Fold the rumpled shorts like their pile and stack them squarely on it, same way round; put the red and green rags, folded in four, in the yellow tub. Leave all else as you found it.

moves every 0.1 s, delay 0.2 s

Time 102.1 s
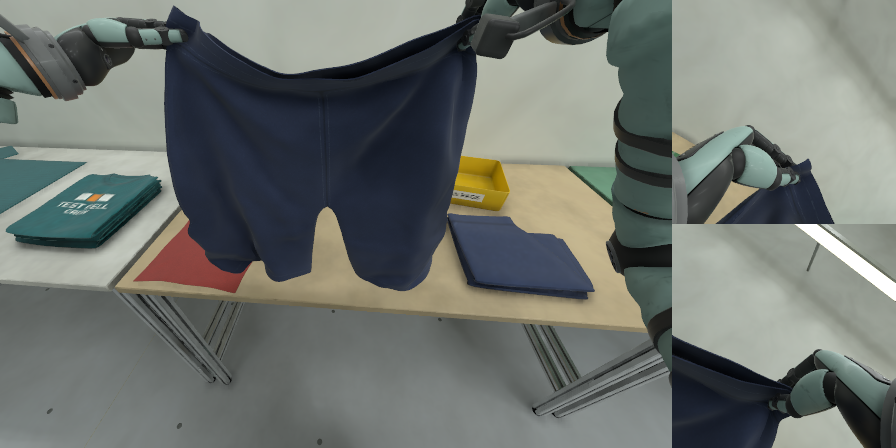C542 R537510339490566574499425566000t513532605i519542605m503540605e591554297 L454511345597503524523510403000t514466606i518457606m503460605e376520252 E505536

R503500498498499500500 L501499497507488512500e499504502
R503500498498499500500 L502499497507488511500
R503500499498499500500 L502499497506490510500
R503499498499499500500 L502498497504493508500
R503499498499499500500 L501497497503495505500
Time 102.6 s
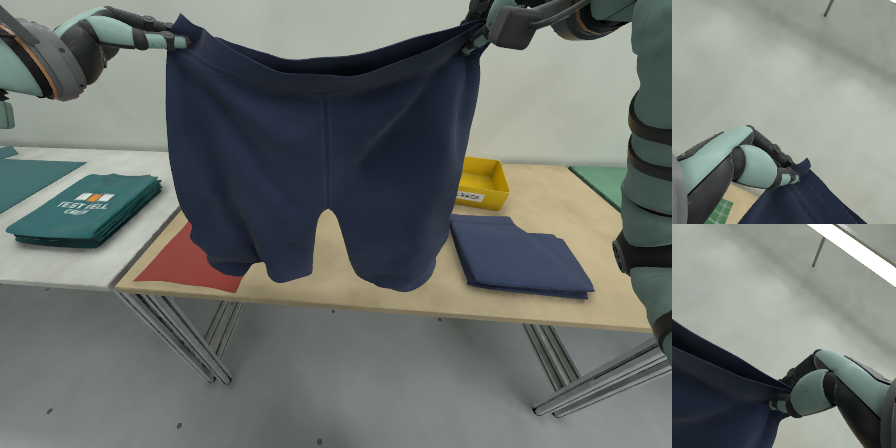C542 R539511339488570571497429570000t513532605i519542605m503540605e593554296 L454512345587518546540529413000t514466606i518457606m503460605e376522252 E505536

R502499498 L501497497502497502500
hold
hold
hold
hold
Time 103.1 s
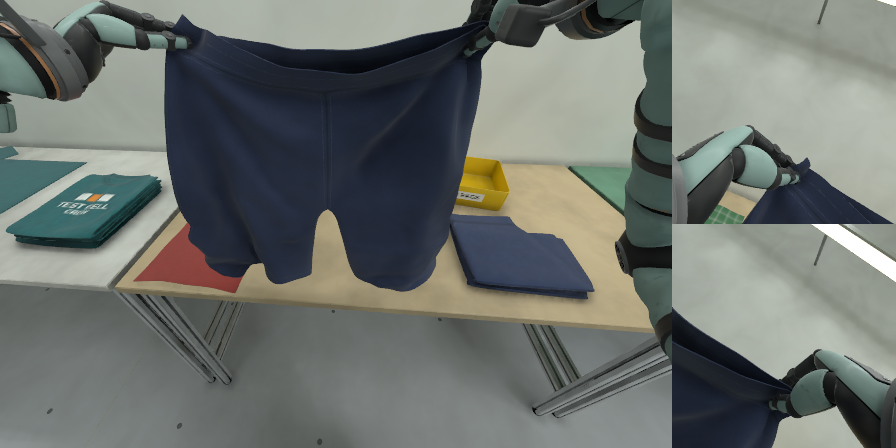C542 R539512339487570570496429571000t513532605i519542605m503540605e593554296 L454512345584521551543533416000t514466606i518457606m503460605e376522252 E505536

hold
Le500502503
L501499499
L500499499e499506505
Le498508505
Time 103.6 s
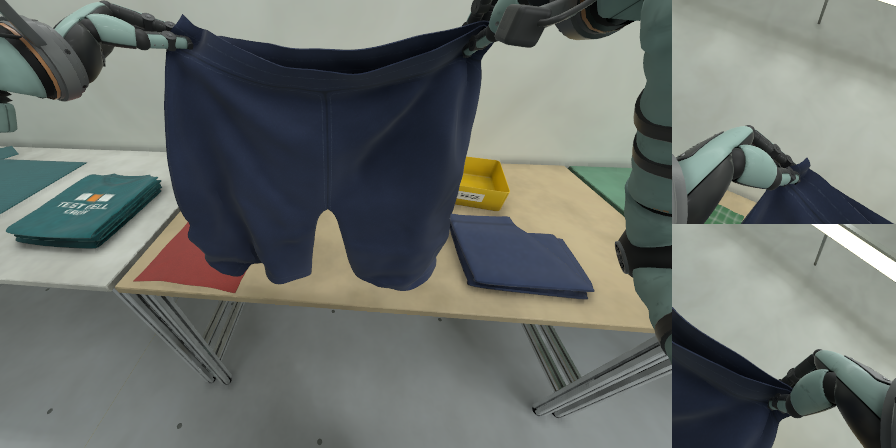C542 R539512339487570570496429571000t513532605i519542605m503540605e593554296 L454512345584521551543533416000t514466606i518457606m503460605e375522253 E505536

hold
Le499506505
hold
Le499507505
Le499510507
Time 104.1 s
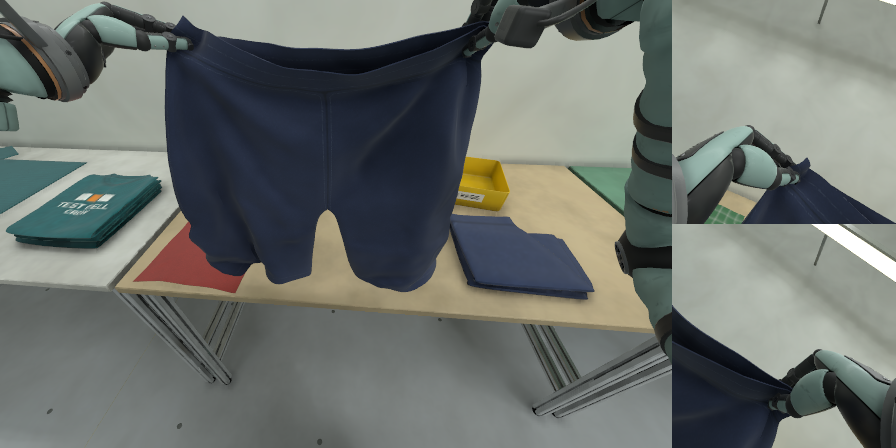C542 R539512339487570570496429571000t513532605i519542605m503540605e593554296 L454512345584521551543533416000t514466606i518457606m503460605e375526255 E505536

hold
Le499510507
Le498514509
L501498498e498516511
Le499518513
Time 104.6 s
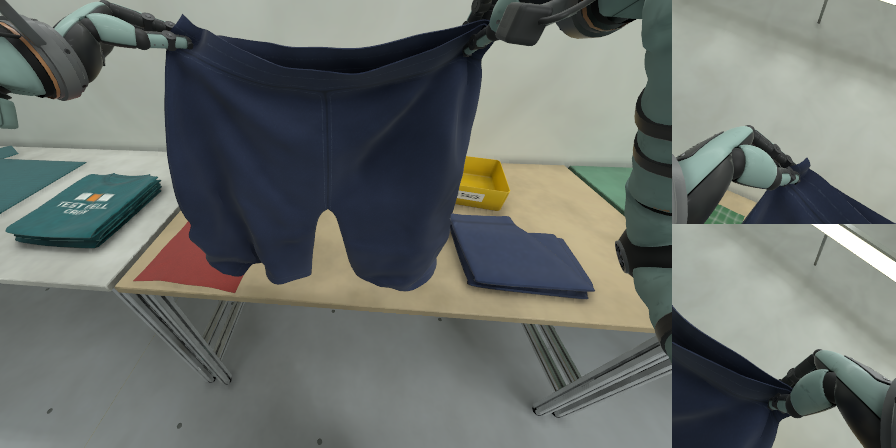C542 R539511339487570570496429571000t513532605i519542605m503540605e593554296 L454512345584521551543533416000t514466606i518457606m503460605e374531257 E505536

Le499526517
Le500533521
Le504537527
Le509544531
Le516547535
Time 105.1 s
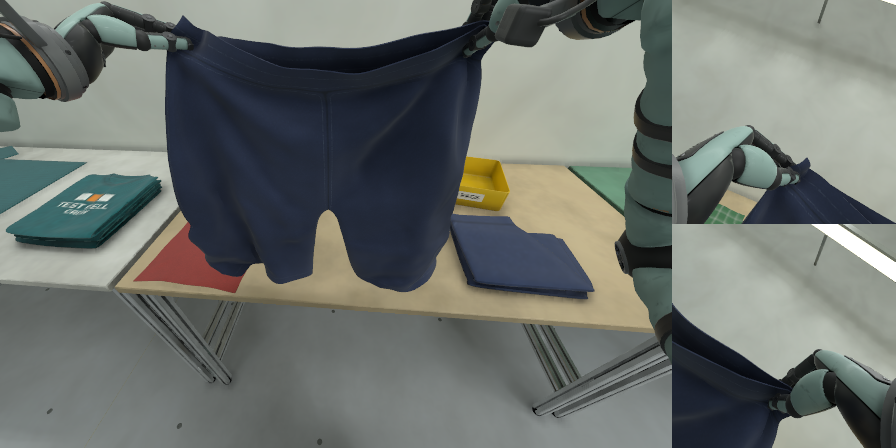C542 R539512339487570570496429571000t513532605i519542605m503540605e593554296 L454512345584521551543533416000t514466606i518457606m503460605e374546267 E505536

Le516536528
hold
hold
hold
hold
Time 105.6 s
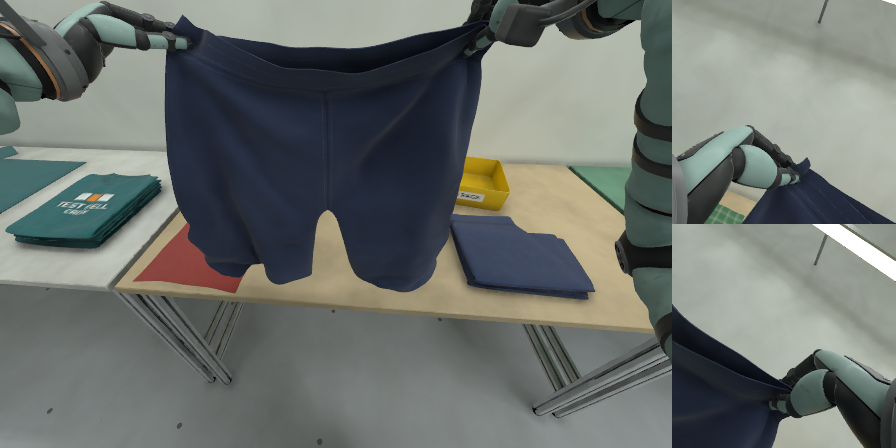C542 R539512339487570570496429571000t513532605i519542605m503540605e593554296 L454512345584521551543533416000t514466606i518457606m503460605e379560277 E505536

hold
hold
hold
hold
hold
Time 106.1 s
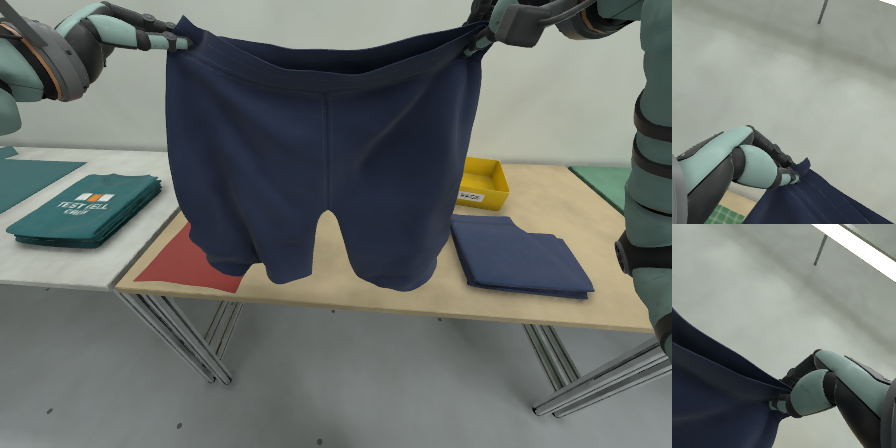C542 R539512339487570570496429571000t513532605i519542605m503540605e593554296 L454512345584521551543533416000t514466606i518457606m503460605e379560277 E505536

hold
hold
hold
hold
hold
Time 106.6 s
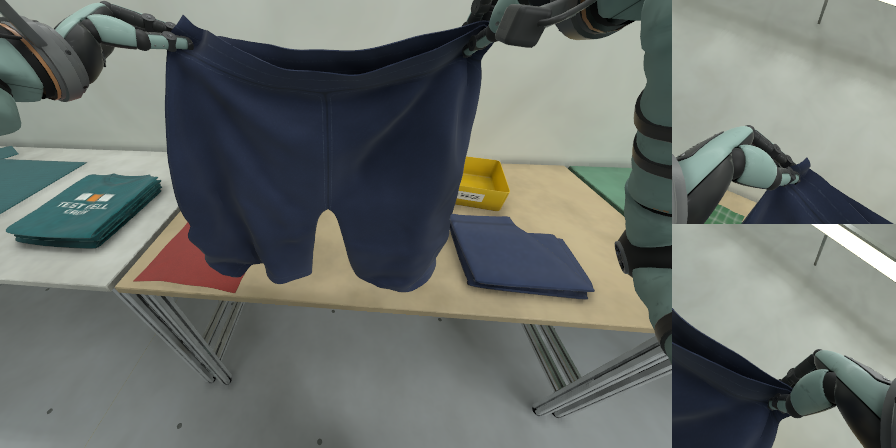C542 R539512339487570570496429571000t513532605i519542605m503540605e593554296 L454512345584521551543533416000t514466606i518457606m503460605e379560277 E505536

hold
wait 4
R503498495499499500500 L502498495500501500500
R506498491 L504499492499502500500
R509498486498498500500 L506499488498503499500
R511498483497497499500 L508498484498504498500
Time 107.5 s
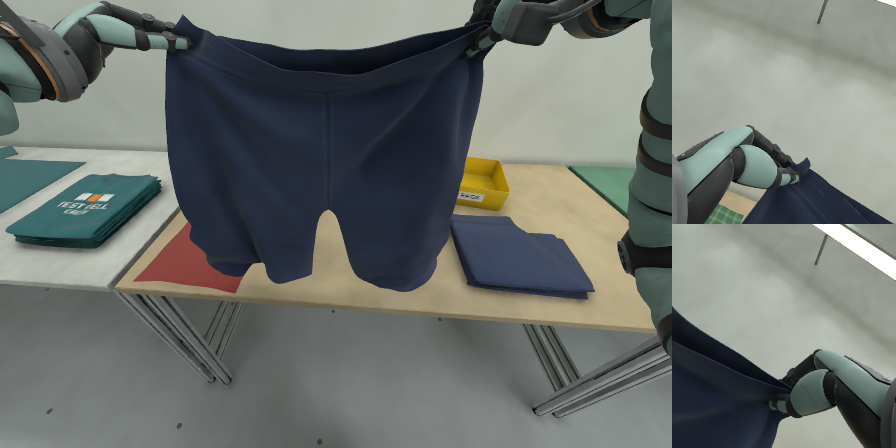C542 R540512337487571569495430571000t513532605i519542605m503540605e594554295 L455512344585521549541533415000t514466606i518457606m503460605e378560276 E505536

R513499481496496499500 L510498482497504498500
R513499480496496500500 L510499481497505498500
R513499480495496500500 L510500481497506497500
R513499481495496499500 L510501482497506497500
R512500483496496499500e513498490 L509501483497505498500
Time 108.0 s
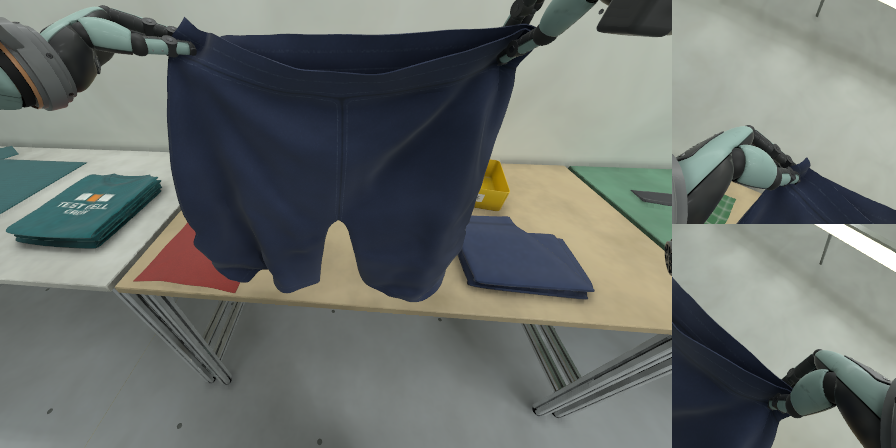C542 R546512328483576563490435575000t513532605i519542605m503539605e603551290 L460512335589519541535526410000t514466606i518457606m503460605e377558274 E505536

R511501484495496499500e511500492 L507501485497505498500
R510501486495496499500 L506501487497506497500
R508500488495496499500 L506501488497506497500
R507501490496496499500 L505501490497506497500e501507501
R506501491496496500500 L503502492497505498500e501508501
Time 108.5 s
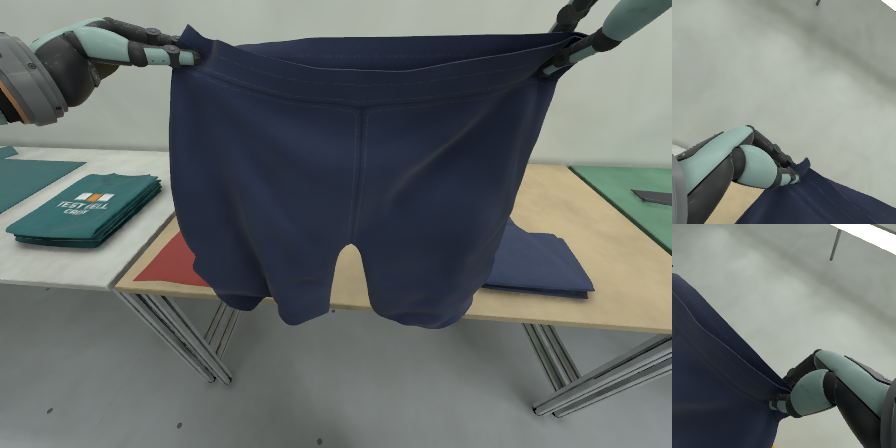C542 R551513320480581555483442580000t513532605i519542605m503539605e610549284 L464513327594516530527519406000t514466605i518457606m503460605e376559273 E505536

R503502494495497499500 L501503495497504499500
R502504497495498498500 L500504497497504499500
R501508498495500498500 L500508498497502499500
R501513498494501498500 L500514498498501500500
R501518498494502497500 L500519497498501501500
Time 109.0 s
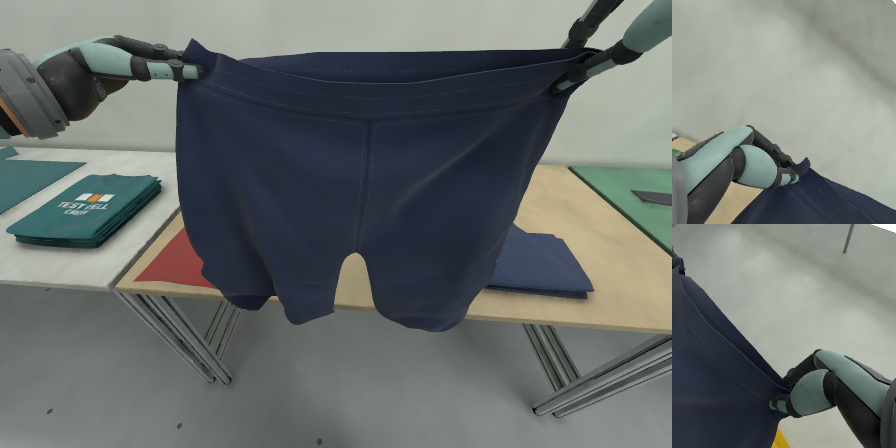C542 R553517317479586546478450584000t513532605i519542605m503539605e613549281 L465517325596515522521512403000t514466605i518457606m503460605e376563272 E505536

R500523498494502497500e504509497 L500523497498501501500
R500528498494502498500e503516498 L500527498498501501500
R501531499494502498500 L500532499498501501500
R501533499494501497500 L500535499497501501500
R500536499494501497500e503521495 L500536498e505532487
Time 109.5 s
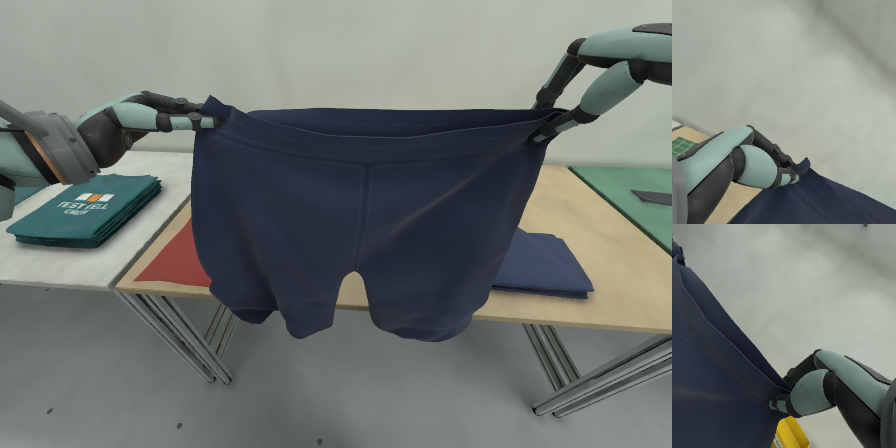C542 R553532317485592537479461589000t513532605i519542605m503539605e616554278 L465532324597516520519509402000t514466605i518457606m503460605e376575268 E505536

R500538499495502497500e501524496 L500538497498500502500e506534485
R500538499495502497500e501525495 L500539498497501502500
R500538499494502498500e500525495 L500538498
R501538499494502498500e499525494 L499538498498501501500
R501536499494501497500e499524494 L500537499497501501500
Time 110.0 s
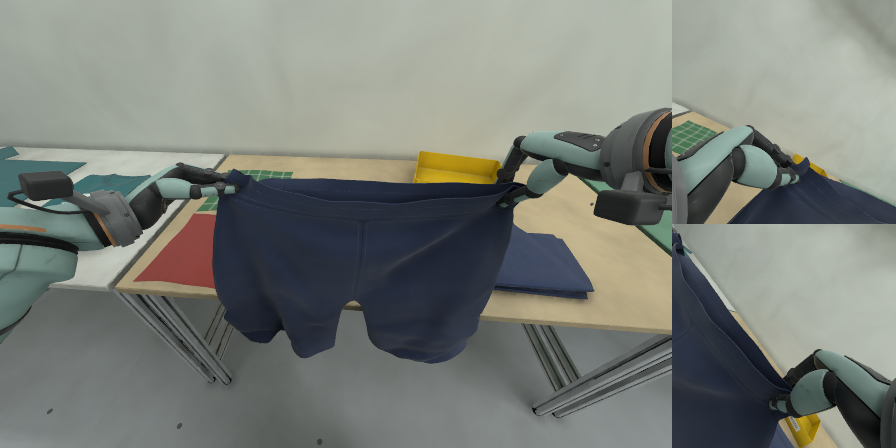C542 R553554317490596527480471594000t513532605i519542605m503539605e617567275 L465554324597518518518505402000t514466605i518457606m503460606e380593259 E505536

R500534499494501497500e497522494 L500535499
R500532499494502497500e497520494 L499532499498500501500
R500529499495502497500e496518495 L499529499497500502500
R500526499496502498500e496518495 L500526499497499502500
R500523500497502499500e496518495 L500523500496496502500
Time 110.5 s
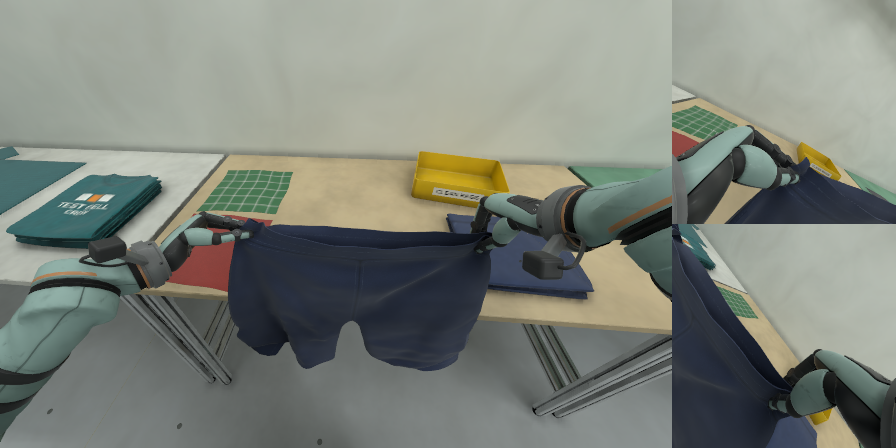C541 R553574317496598517482483597000t513532605i519542605m503539605e616580272 L465574324596521517517501401000t514466605i518457606m503460606e384604247 E505536

R501521503498502499500e494520495 L500520502496493503500
R501520505499502499500e491523494 L501519503496491503500
R501519507500503500500e489524494 L501518506495490503500
R502519509501503500500 L501517509495490503500
R502519512500502500500 L501517511495491503500
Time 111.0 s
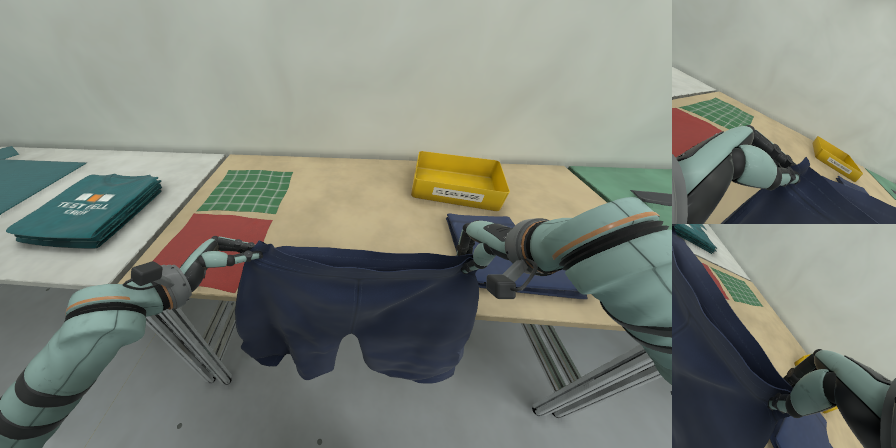C541 R553587320498599514486486598000t513532605i519542605m503539605e612592269 L466587327592526528530495405000t514466605i518457606m503460606e391613243 E505536

R501518514500502500500 L502517513495491503500
R501517516501503500500 L502516515495490504500
R501517518501503500500 L502516516495490504500
R501516519500503499500 L502515517496490503500
R502515519e488511500 L502514519496490503500
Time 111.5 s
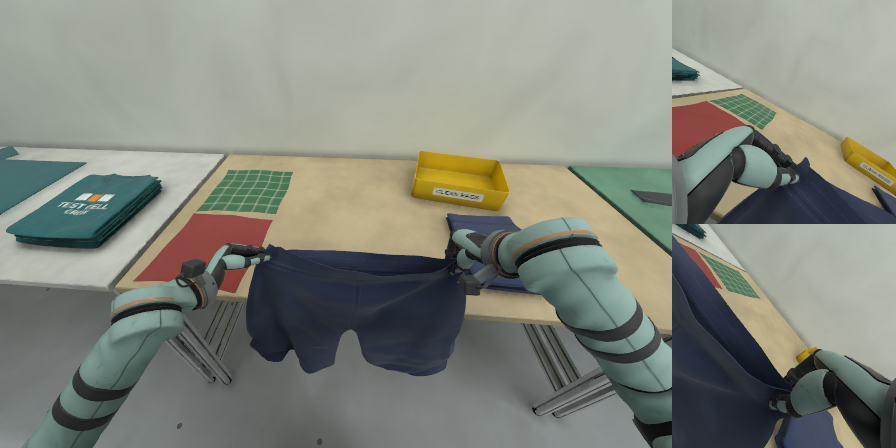C542 R554598328498599514491486599000t513532605i519542605m503539605e606602266 L467597335584535541547488413000t514466605i518457606m503460606e402621247 E505536

R502514520501502500500 L502514519495491503500
R501514521501503500500 L502514519495491503500
R501513521501503500500 L502513520496490503500
R501513521501503500500 L503512520496490504500
R501512521 L503511519495490503500
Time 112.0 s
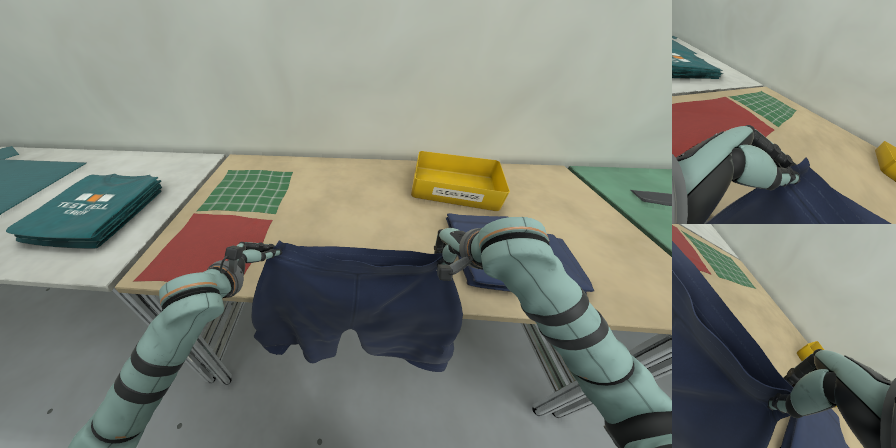C542 R555607340500599513496487599000t513532605i519542605m503539605e600606266 L467606347574543552563484424000t514466605i518457606m503460606e415625254 E505536

R501511520501502500500 L502510519495490503500
R501510519501503501500 L502510518496491503500e519499516
R502510519500502501500 L503510518496491503500e517498515
R501509519500502500500 L502510518496492502500e518497516
R501509520500502500500 L502509518496492501500e517497516
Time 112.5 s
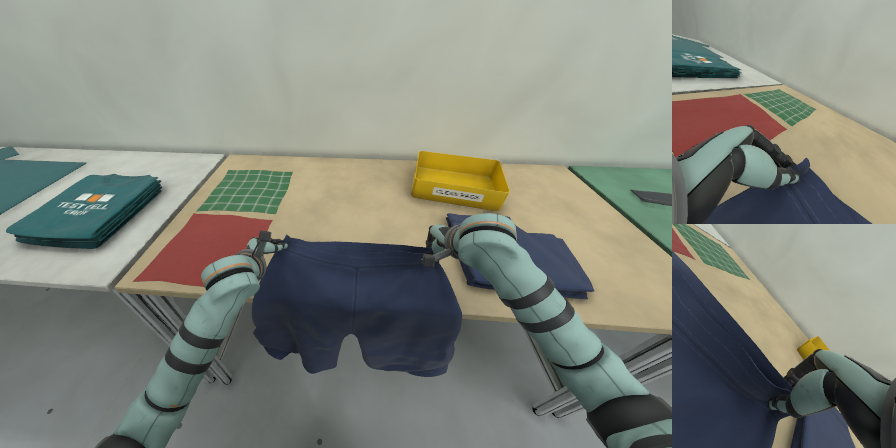C542 R555615352500599513500487599000t513532605i519542605m503539605e597606270 L469614359561551560576482438000t514466605i518457606m503460605e426625263 E505536

R501510520499501500500 L502509519496492501500
R502509521499501500500 L503509520496492502500
R502508521499502500500 L503508520495492502500e510490521
R501508521 L502508520495493502500e504486524
R501508522500501500500 L501508521496493502500e508487522
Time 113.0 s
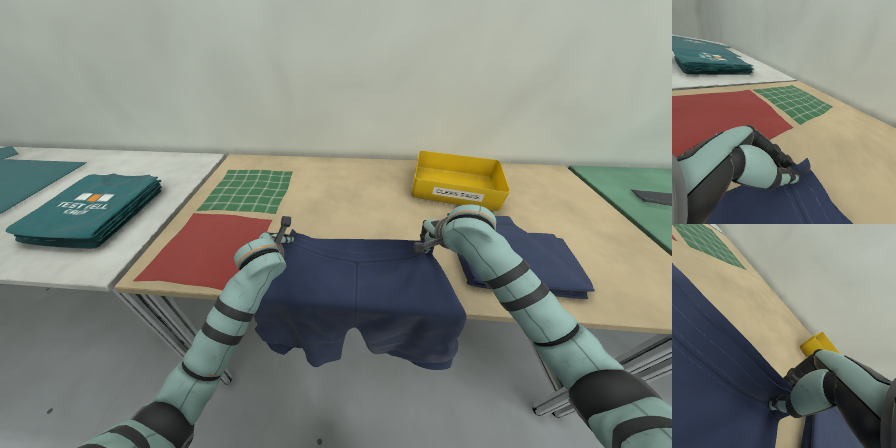C542 R556621364500600510503490599000t513532605i519542605m503539605e592604276 L470620370550558564585479452000t514466605i518457606m503460605e435622272 E505536

R501508522499502500500 L501507522496492501500e514487521
R501507522 L502507523496492501500
R501507523500501500500 L503506523496493502500
R501506523499501500500 L503506523496493502500
R502505523499502500500 L503505523496492501500
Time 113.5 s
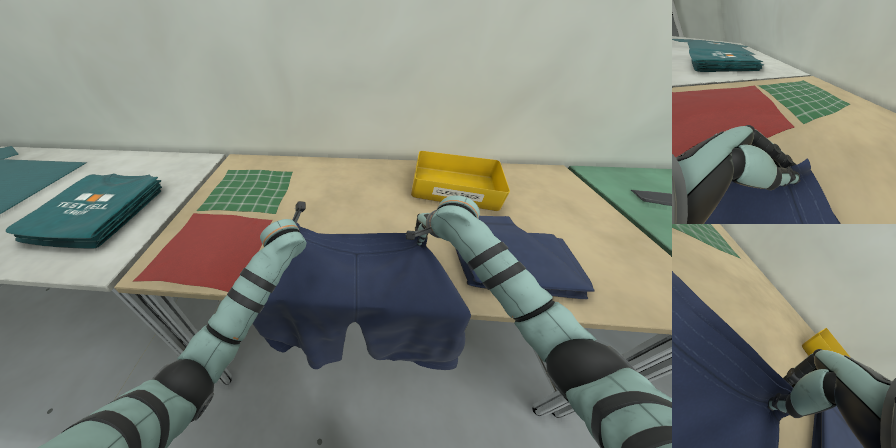C542 R557627377500600508505492600000t513532605i519542605m503539605e586599283 L471625383540565565591478466000t514466605i518457606m503460605e442615284 E505536

R501505522 L502504521496493501500
R500503519500501500500 L502503518497494501500
R501501514 L502501514498495501500
R501500509500501500500 L501500509498497501500
R500499504
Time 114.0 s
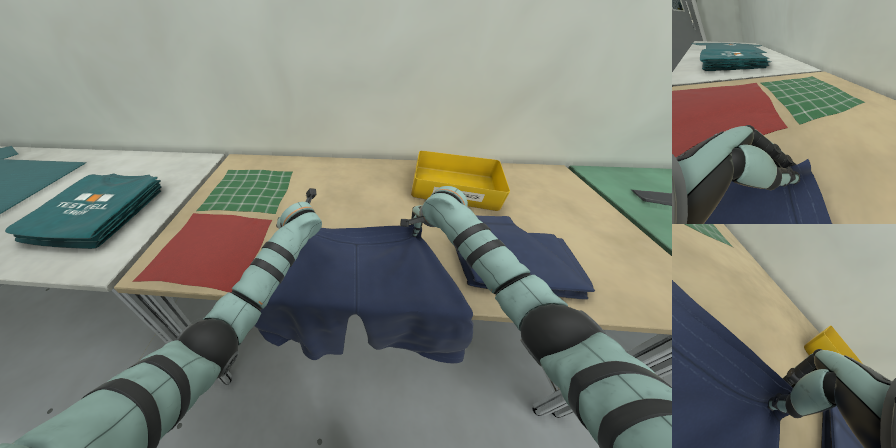C542 R558631388500600505507495600000t513532605i519542605m503539605e578591291 L472629395530570565595478479000t514466605i518457606m503460605e451603294 E505536

hold
L499498499
hold
hold
hold
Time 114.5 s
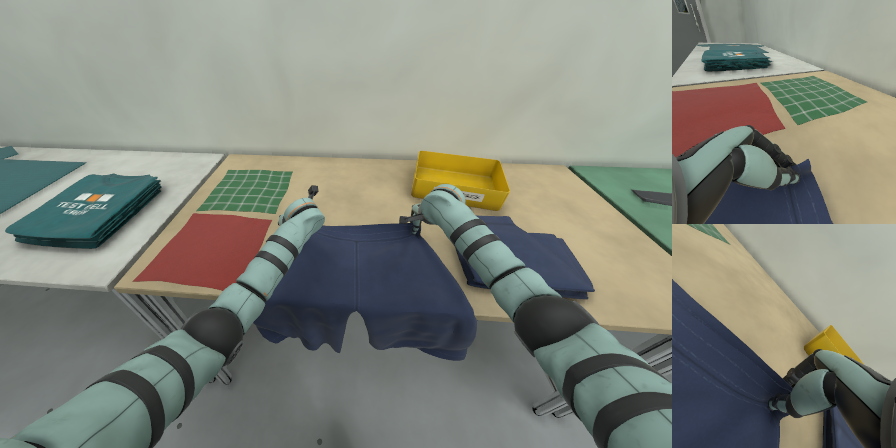C542 R558631389500600505508495600000t513532605i519542605m503539605e576589292 L473629396529571564596479480000t514466605i518457606m503460605e451602295 E505536

hold
R499497499
R498497499
hold
hold
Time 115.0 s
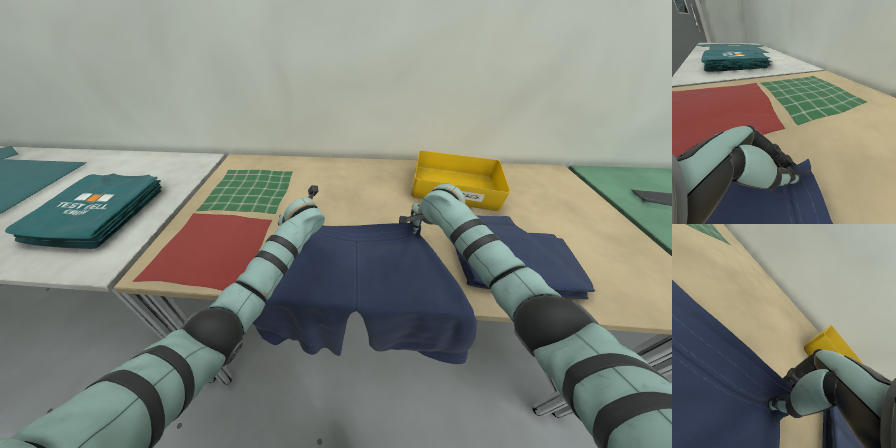C542 R557631389500600505508495600000t513532605i519542605m503539605e576589292 L472629396529571564596479480000t514466605i518457606m503460605e451602295 E505536

hold
hold
E496513
E489536
E483557
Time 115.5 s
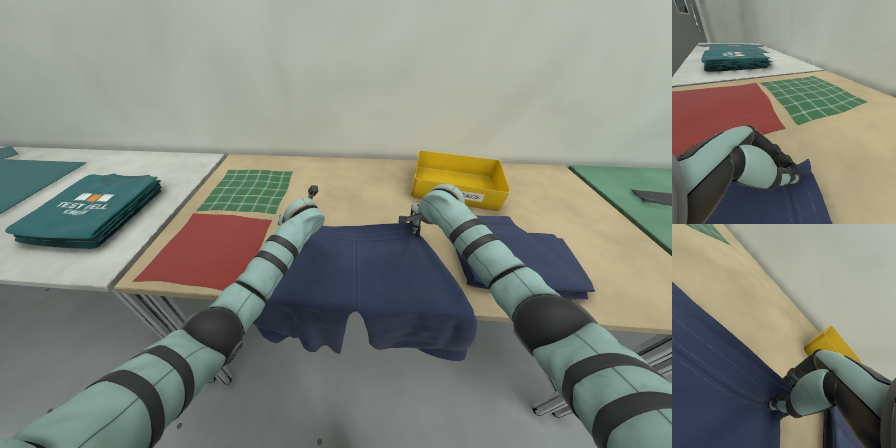C542 R557630390500600505508495600000t513532605i519542605m503539605e576589293 L472629396529571564596479480000t514466605i518457606m503460605e451601295 E504536

E482562
E487545
hold
hold
hold
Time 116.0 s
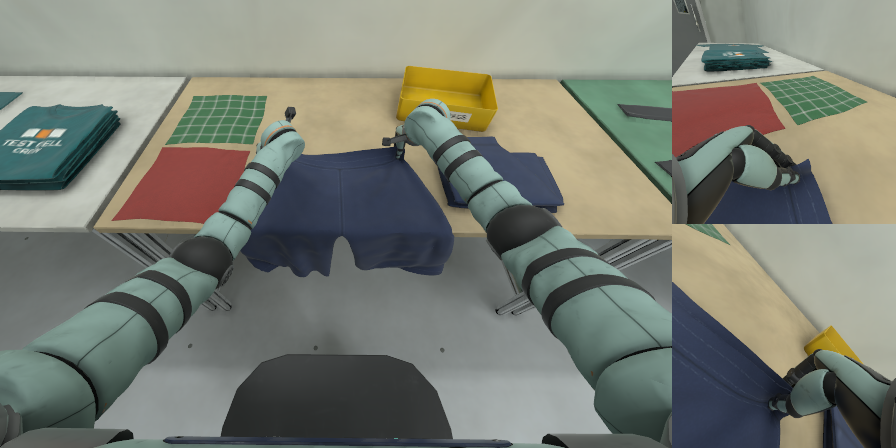C557 R545626396499600505500495600000t513532605i519542605m503539605e571584301 L459624396524571566597479487000t514466605i518457606m503460605e446597294 E500551

hold
hold
hold
hold
hold
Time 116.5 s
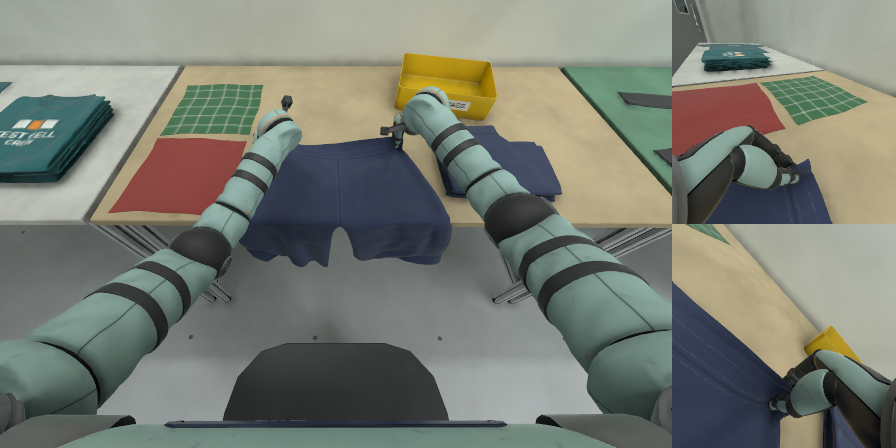C558 R544625396499600505500495600000t513532605i519542605m503539605e571584301 L459624396524571566597479488000t514466605i518457606m503460605e446596294 E500552

B503500500
B511500500
L500499500 B523501500
B534501500
B543501500
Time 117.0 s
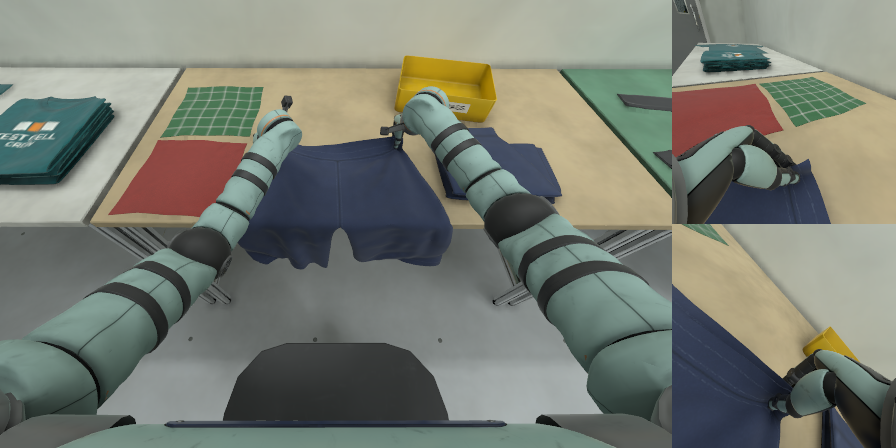C557 R544624398499600506500494600000t513532605i519542605m503539605e570584304 L459623397524571567597479488000t514466605i518457606m503460605e446596297 E500552

B550501500
B553501500
B553501500
B551502500
B546502500
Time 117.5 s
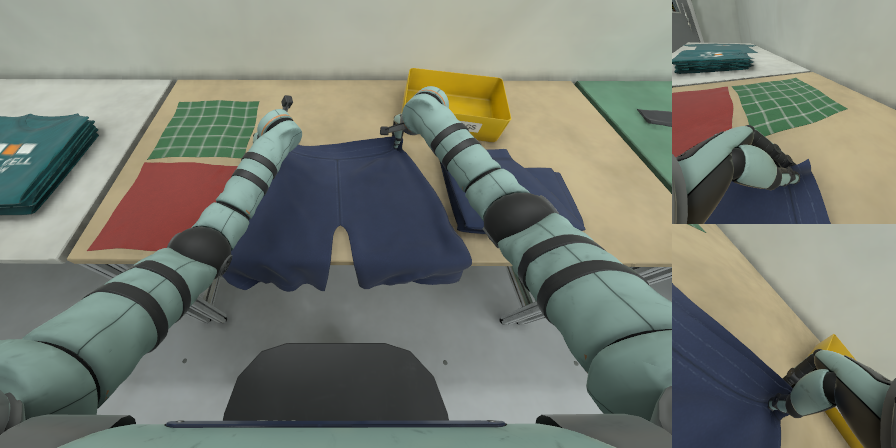C558 R544626396499600505500495600000t513532605i519542605m503539605e571584300 L459624396524571566597479488000t514466605i518457606m503460605e446596293 E500552

B538501500
B528500500
B517500500
hold
hold
